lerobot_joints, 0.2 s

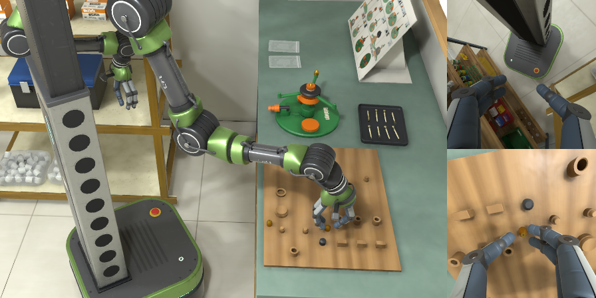R joints 53 16 86 11 -67 161, 412 -641 890, -5 4 -100, -81 58 6, 21, tips 0 -20 145, 12 18 146, -12 19 146. L joints -6 -48 128 -15 -95 -73, 116 188 827, -9 -39 -92, -24 90 -36, 49, tips 0 34 146, 12 -32 146, -12 -33 147. Torso joints 692. Base. Camera -291 -1390 2118, 33 64 -69, 89 -46 -1
{"right_j1.pos": 53.5, "right_j2.pos": 15.8, "right_j3.pos": 86.3, "right_j4.pos": 11.3, "right_j5.pos": -67.4, "right_j6.pos": 160.9, "right_grip.pos": 17, "right_thumb_x.pos": 0.0, "right_thumb_y.pos": -19.5, "right_thumb_z.pos": 145.2, "right_index_x.pos": 11.5, "right_index_y.pos": 18.4, "right_index_z.pos": 146.3, "right_middle_x.pos": -11.5, "right_middle_y.pos": 18.6, "right_middle_z.pos": 146.5, "left_j1.pos": -6.4, "left_j2.pos": -48.4, "left_j3.pos": 127.8, "left_j4.pos": -14.7, "left_j5.pos": -94.6, "left_j6.pos": -73.5, "left_grip.pos": 39, "left_thumb_x.pos": 0.0, "left_thumb_y.pos": 33.7, "left_thumb_z.pos": 145.6, "left_index_x.pos": 11.5, "left_index_y.pos": -32.4, "left_index_z.pos": 146.2, "left_middle_x.pos": -11.5, "left_middle_y.pos": -32.9, "left_middle_z.pos": 146.7, "t1.pos": 691.9, "forward.pos": 0.0, "left.pos": 0.0, "turn_left.pos": 0.0}

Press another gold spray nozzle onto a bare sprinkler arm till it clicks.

{"right_j1.pos": 53.5, "right_j2.pos": 15.7, "right_j3.pos": 85.4, "right_j4.pos": 11.4, "right_j5.pos": -66.4, "right_j6.pos": 160.7, "right_grip.pos": 17, "right_thumb_x.pos": 0.0, "right_thumb_y.pos": -18.9, "right_thumb_z.pos": 145.0, "right_index_x.pos": 11.5, "right_index_y.pos": 18.3, "right_index_z.pos": 146.4, "right_middle_x.pos": -11.5, "right_middle_y.pos": 18.5, "right_middle_z.pos": 146.5, "left_j1.pos": -6.4, "left_j2.pos": -48.4, "left_j3.pos": 127.8, "left_j4.pos": -14.7, "left_j5.pos": -94.6, "left_j6.pos": -73.5, "left_grip.pos": 39, "left_thumb_x.pos": 0.0, "left_thumb_y.pos": 34.0, "left_thumb_z.pos": 145.6, "left_index_x.pos": 11.5, "left_index_y.pos": -32.7, "left_index_z.pos": 146.2, "left_middle_x.pos": -11.5, "left_middle_y.pos": -33.5, "left_middle_z.pos": 146.7, "t1.pos": 691.9, "forward.pos": 0.0, "left.pos": -0.2, "turn_left.pos": 0.0}
